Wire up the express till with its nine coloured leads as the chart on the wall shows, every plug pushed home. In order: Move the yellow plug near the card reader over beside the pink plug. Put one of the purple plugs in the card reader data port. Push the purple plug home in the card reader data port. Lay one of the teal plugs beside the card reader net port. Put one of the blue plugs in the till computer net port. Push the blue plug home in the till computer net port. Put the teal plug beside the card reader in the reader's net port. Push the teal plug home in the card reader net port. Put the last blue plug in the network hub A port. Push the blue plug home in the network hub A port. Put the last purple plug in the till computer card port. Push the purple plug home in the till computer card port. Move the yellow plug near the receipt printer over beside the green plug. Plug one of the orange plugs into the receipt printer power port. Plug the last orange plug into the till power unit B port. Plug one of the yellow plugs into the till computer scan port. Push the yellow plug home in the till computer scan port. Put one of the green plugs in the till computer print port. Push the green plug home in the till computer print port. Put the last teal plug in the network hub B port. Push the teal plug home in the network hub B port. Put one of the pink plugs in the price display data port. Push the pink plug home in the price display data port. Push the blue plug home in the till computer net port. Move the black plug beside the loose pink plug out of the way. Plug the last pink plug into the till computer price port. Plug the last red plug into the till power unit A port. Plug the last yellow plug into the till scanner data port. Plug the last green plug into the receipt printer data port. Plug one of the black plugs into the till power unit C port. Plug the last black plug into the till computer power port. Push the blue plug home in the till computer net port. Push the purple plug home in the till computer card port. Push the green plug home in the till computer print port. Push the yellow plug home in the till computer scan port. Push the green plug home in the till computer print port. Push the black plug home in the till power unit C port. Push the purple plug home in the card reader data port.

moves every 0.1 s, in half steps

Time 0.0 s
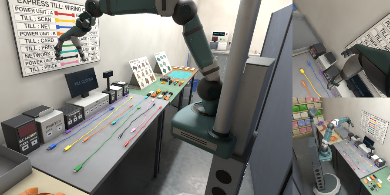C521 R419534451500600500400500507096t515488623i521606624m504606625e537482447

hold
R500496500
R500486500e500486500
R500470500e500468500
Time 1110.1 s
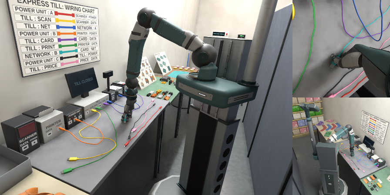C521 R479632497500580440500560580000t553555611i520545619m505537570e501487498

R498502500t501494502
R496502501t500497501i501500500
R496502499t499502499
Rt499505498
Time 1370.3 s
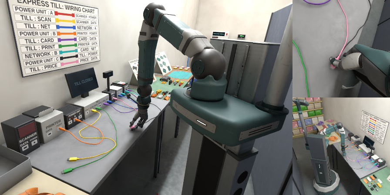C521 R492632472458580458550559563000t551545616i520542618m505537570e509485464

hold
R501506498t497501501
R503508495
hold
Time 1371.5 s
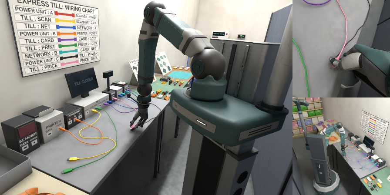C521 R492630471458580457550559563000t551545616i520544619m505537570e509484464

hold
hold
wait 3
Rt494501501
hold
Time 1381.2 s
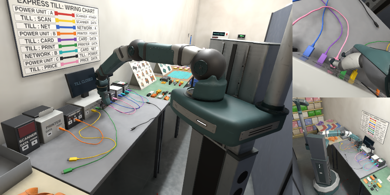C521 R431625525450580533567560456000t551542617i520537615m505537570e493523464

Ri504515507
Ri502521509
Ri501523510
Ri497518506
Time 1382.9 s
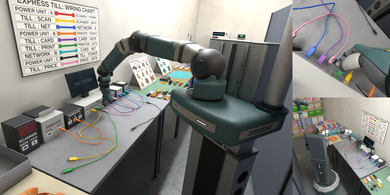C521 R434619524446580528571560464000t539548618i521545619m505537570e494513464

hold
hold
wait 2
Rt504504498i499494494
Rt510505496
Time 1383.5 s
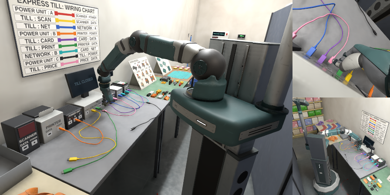C521 R434619524446580527571560464000t540549618i520544618m505537570e494513464

Rt510504497
Rt508502498
Rt504501499
hold
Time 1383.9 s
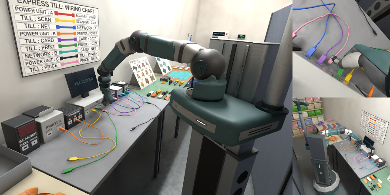C521 R434619524446580527571560464000t551553614i520539614m505537570e494513464

hold
hold
hold
Ri501506506
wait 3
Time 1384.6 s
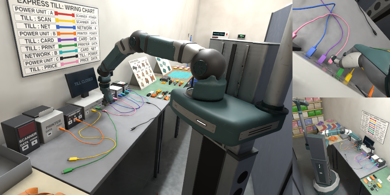C521 R434619524446580527571560464000t551553614i521545620m505537570e494513464

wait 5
R502500500
R505500503 B501500500
R508498506 B503500501
R510500508 B505500502
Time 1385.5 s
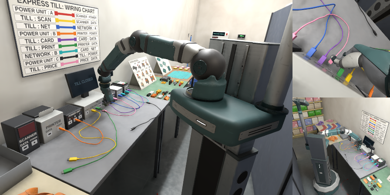C521 R435619524446580527571560464000t551553614i521545620m505537570e494513464

R512500507 B507500503
R516500508 B509500504
R519500512500502500500 B510500505
R522500515 B511500505
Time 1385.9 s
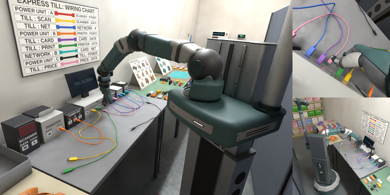C521 R434619523446580527571560464000t551553614i521545620m505537570e492512463

R527498518500502500500 B512500506
R530498521 B513500506
R533500523500502500500 B514500506
R535500524 B515500506
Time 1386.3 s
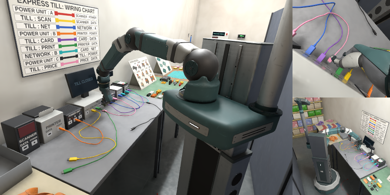C521 R433619523446580527571560464000t551553614i521545620m505537570e489510462

R537500526500502500500 B516500507
R537500526500504500500 B516500508
R537500526 B516500508
R540500527500502500500 B516500508
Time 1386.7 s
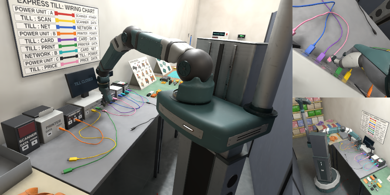C521 R433619522446580527571560464000t551553614i521545620m505537570e486509460

R540500529500502500500 B517500507
R540500529500504500500 B517500507
R538500528 B516500507
R538500528500502500500 B515500507
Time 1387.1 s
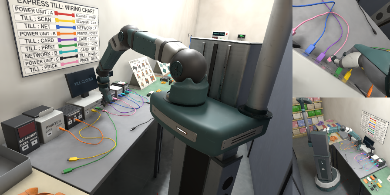C521 R433619522446580527571560464000t551553614i521545620m505537570e483508458

R537498526500502500500 B515500507
R535498524500504500500 B514500506
R530500521 B513500506
R530502521500502500500 B512500505
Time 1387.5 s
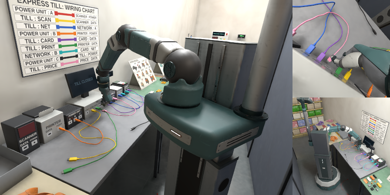C521 R433619522446580527572560465000t551553614i521545620m505537570e481508457

R528500520500502500500 B510500505
R523500517500502500500 B509500504
R520500516500502500500 B508500503
R517500512500502500500 B506500502
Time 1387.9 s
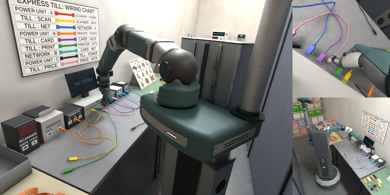C521 R433619523446580527571560464000t551553614i521545620m505537570e479508456

R513500509500502500500 B504500502
R510498508
R507500504 B501500500
R505500505500502500500
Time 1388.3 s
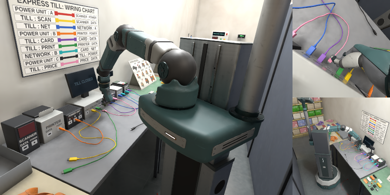C521 R434619523446580527571560464000t551553614i521545620m505537570e479508456

R502500501
hold
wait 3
Rt503500499
hold
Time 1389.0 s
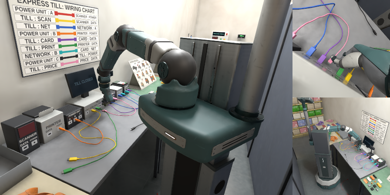C521 R434619524446580528571560463000t551553614i521545620m505537570e479508456

hold
hold
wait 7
R498500499
hold
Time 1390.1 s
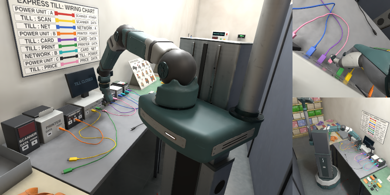C521 R434619523446580528571560463000t554553613i521545620m505537570e479508456

hold
hold
R497504503500512500500
R493510506500522500500
R493520504500520500500
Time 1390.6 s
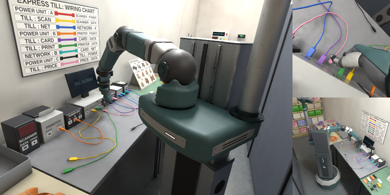C521 R433620524449580532568560458000t554553613i521545620m505537570e479510456

R495528503500512500500
R497538503
R497544503
R499538502
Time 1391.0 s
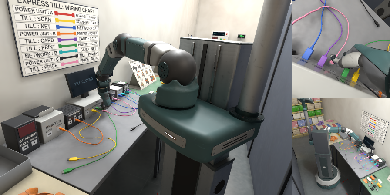C521 R432627525451580534566560454000t554553613i521545620m505537570e478518457

R500530502
R501520504
R503516503
hold
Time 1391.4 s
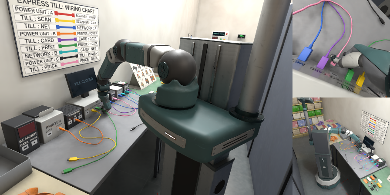C521 R432633526451580534566560454000t554553613i521545620m505537570e478523457

hold
Rt499500499i499500500
Rt500498499
Rt500496501
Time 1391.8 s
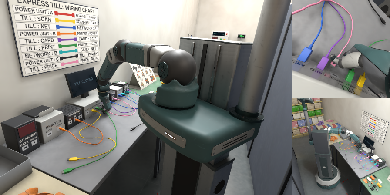C521 R432633526451580534566560454000t554552612i520545620m505537570e478523457

R500502500t500497501
Rt500501500i501500500
hold
Rt500503499
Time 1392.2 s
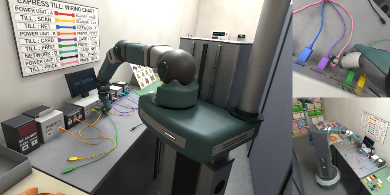C521 R432633526451580534566560454000t554551613i521545619m505537570e478524457

hold
Rt500501500i500501501
Rt492498503
Rt492496504
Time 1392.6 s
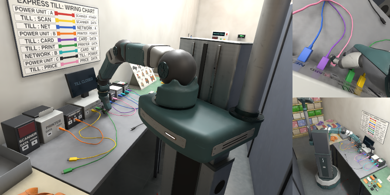C521 R432633526451580534566560454000t554551613i521545620m505537570e478524457

Rt493495504i500502501
Rt495496503i499502500
Rt496497502
Rt497499501i500503500
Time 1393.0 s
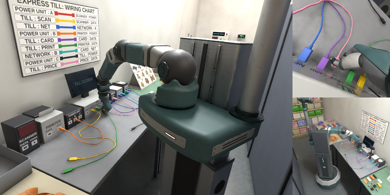C521 R432633526451580534566560454000t549546616i520545619m505537570e478524457

Rt497501501
hold
hold
R500502500
hold
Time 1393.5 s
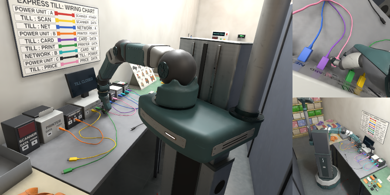C521 R432633526451580534566560454000t550547616i520546619m505537570e478524457

hold
R501490498
R500476494502502501500
R499464496505502503500
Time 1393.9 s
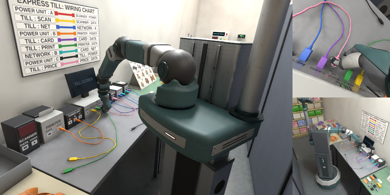C521 R432630525450579536565561455000t550548616i520547620m505537570e478520457

R501460496505502503500
R504460499505502505500
R505460505508500506500
R510468516510500506500
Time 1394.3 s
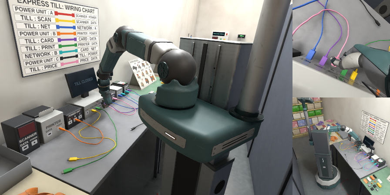C521 R433621526448575540562566458000t550548616i520548620m505537570e479510456

R513480526510502506500
R514492532510502506500
R514500530507500504500
R512508522505500503500
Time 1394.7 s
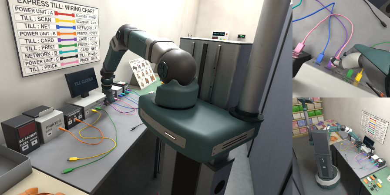C521 R436620532445571545559570461000t550548616i520548620m505537570e481508457

R507514513
R503510505
hold
R500500500
hold
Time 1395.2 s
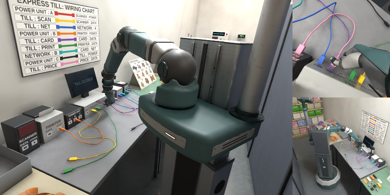C521 R437622533445570546559571462000t550548616i520548620m505537570e482510458

Rt496502501i500498500
R502502500
R502504500
R502506500t496499501
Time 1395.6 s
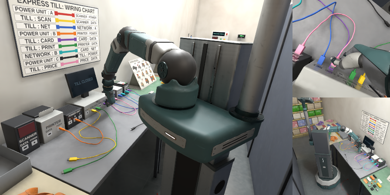C521 R437622533445570546559571462000t549549616i520546620m505537570e482510458

R500506500t496497502
R500508500
R500508500
hold
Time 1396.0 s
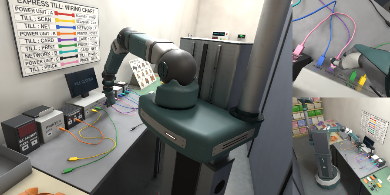C521 R437623533445570546559571462000t549546617i520544619m505537570e482511458

R498502500500498500500
R498502500
R498502500500500500500
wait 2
R500506500
